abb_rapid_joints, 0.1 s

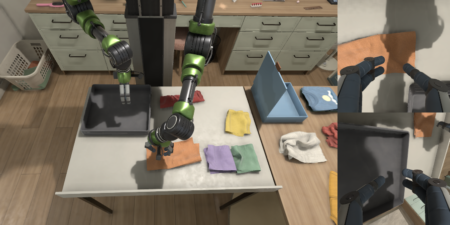R joints -37 -31 123 4 -104 34, 271 -119 147, 47 -1 -88, 88 8 47, 33, tips 0 -26 146, 12 24 147, -12 24 147. L joints -15 12 72 40 -80 91, 504 33 81, 0 1 -100, -14 -99 -1, 35, tips 0 27 146, 12 -25 147, -12 -25 147. Torso joints 801. Base. Camera 828 35 868, -55 5 -83, 4 100 3
T_ROB_R: MoveAbsJ [-36.7,-30.7,123.2,4.4,-104.1,33.7], vmax, fine, tool0;
T_ROB_R: g_MoveTo 32.6;
T_ROB_R: Set_thumb [0.0,-25.5,145.7];
T_ROB_R: Set_index [11.5,24.3,146.8];
T_ROB_R: Set_middle [-11.5,24.1,146.6];
T_ROB_L: MoveAbsJ [-15.3,11.6,71.7,39.9,-80.0,91.2], vmax, fine, tool0;
T_ROB_L: g_MoveTo 34.8;
T_ROB_L: Set_thumb [0.0,26.5,145.6];
T_ROB_L: Set_index [11.5,-25.4,146.9];
T_ROB_L: Set_middle [-11.5,-25.5,146.9];
Set_torso [800.5];
Set_base [0.0,0.0,0.0];

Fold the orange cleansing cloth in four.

T_ROB_R: g_MoveTo 32.9;
T_ROB_R: Set_thumb [0.0,-25.6,145.6];
T_ROB_R: Set_index [11.5,25.1,146.7];
T_ROB_R: Set_middle [-11.5,24.1,146.7];
T_ROB_L: MoveAbsJ [-16.5,11.9,69.0,40.8,-75.0,93.5], vmax, fine, tool0;
T_ROB_L: g_MoveTo 35.0;
T_ROB_L: Set_thumb [0.0,26.6,145.6];
T_ROB_L: Set_index [11.5,-25.0,146.8];
T_ROB_L: Set_middle [-11.5,-25.1,146.9];
Set_base [0.0,-0.2,0.0];
